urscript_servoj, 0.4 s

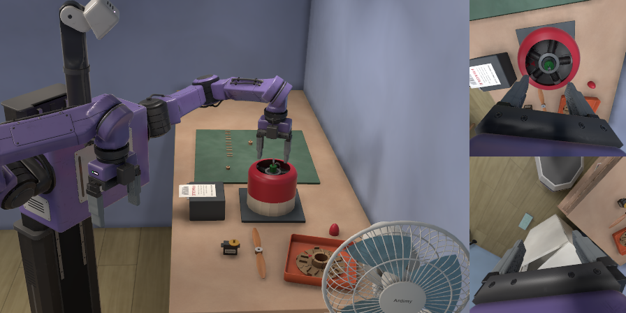R joints 152 53 62 116 -7 -121 98, 374 -199 1138, 0 0 -100, 0 100 0, 94. L joints 101 99 96 118 -35 -134 -2, 366 458 998, 0 0 -100, 94 33 0, 72. Torso joints 700. Base. Camera 1163 -920 1803, -50 74 -45, 82 58 3
servoj([2.6496, 0.9238, 1.0908, 2.0170, -0.1270, -2.1111, 1.7089]) # right
rq_move(0) # right
servoj([1.7608, 1.7289, 1.6719, 2.0571, -0.6034, -2.3301, -0.0307]) # left
rq_move(59) # left
set_torso([0.700])
set_base([0.000, 0.000, 0.0000])

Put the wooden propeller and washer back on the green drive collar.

servoj([1.7168, 1.4718, 1.6046, 2.1019, -0.7412, -2.1218, 0.2713]) # left
rq_move(159) # left
set_base([0.000, 0.000, -0.0003])
